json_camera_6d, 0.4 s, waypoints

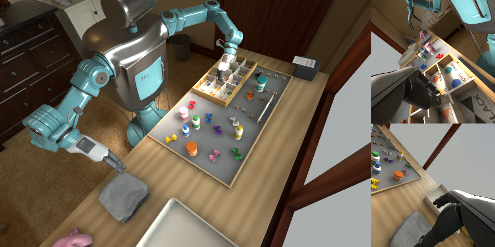R -261 130 609, 7 59 81, 90 32 -31, 96, tips 15 -12 123, 21 106 124, 4 106 125. L 202 -260 1032, 5 60 80, 43 -74 53, 0, tips 14 -36 125, 22 -49 125, 4 -54 124. Base. Camera 763, -7 -59 -81
{"right": {"position": [-0.261, 0.130, 0.609], "rotation": [0.440, -0.743, 0.504, 0.895, 0.319, -0.311], "gripper": 0.096, "thumb": [0.015, -0.012, 0.123], "index": [0.021, 0.106, 0.124], "middle": [0.004, 0.106, 0.125]}, "left": {"position": [0.202, -0.260, 1.032], "rotation": [-0.903, -0.316, 0.290, 0.427, -0.736, 0.526], "gripper": 0.000, "thumb": [0.014, -0.036, 0.125], "index": [0.022, -0.049, 0.125], "middle": [0.004, -0.054, 0.124]}, "base": [0.000, 0.000, 0.000]}

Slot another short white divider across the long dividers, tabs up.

{"right": {"position": [-0.260, 0.130, 0.609], "rotation": [0.444, -0.742, 0.502, 0.893, 0.323, -0.313], "gripper": 0.096, "thumb": [0.015, -0.012, 0.123], "index": [0.021, 0.106, 0.124], "middle": [0.004, 0.106, 0.125]}, "left": {"position": [0.202, -0.260, 1.034], "rotation": [-0.903, -0.318, 0.289, 0.427, -0.736, 0.525], "gripper": 0.003, "thumb": [0.014, -0.035, 0.125], "index": [0.021, -0.052, 0.126], "middle": [0.004, -0.056, 0.125]}, "base": [0.000, 0.000, 0.000]}
